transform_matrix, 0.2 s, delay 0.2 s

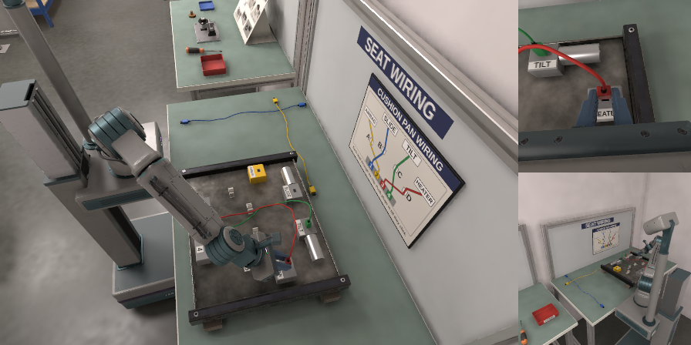R 481 -564 128, 67 -4 -74, -6 -100 0, 18. Base. Camera 324 -874 918, 17 62 -77, 96 -27 0
matrix: 0.743 -0.058 0.667 0.481 -0.046 -0.998 -0.036 -0.564 0.668 -0.004 -0.744 0.128; gripper: 0.018
base: 0.000 0.000 0.000

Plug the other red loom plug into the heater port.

matrix: 0.743 -0.057 0.667 0.479 -0.045 -0.998 -0.035 -0.563 0.668 -0.004 -0.744 0.121; gripper: 0.000
